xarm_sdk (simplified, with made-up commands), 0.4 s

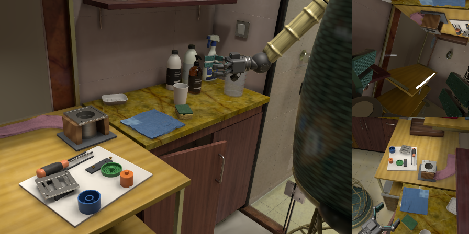R 680 -438 251, 69 72 -7, -72 70 0, 112. Base. Camera 48 725 635, 50 -75 -43, -81 -58 6
arm.set_servo_cartesian([680.4, -438.0, 251.4, 179.7, 86.0, -134.5])
arm.set_gripper_position(849)
base.move(0.0, 0.0, 0.0)

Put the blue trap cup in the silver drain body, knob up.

arm.set_servo_cartesian([677.2, -438.0, 252.5, 182.1, 85.8, -132.2])
base.move(5.3, 0.1, 1.6)
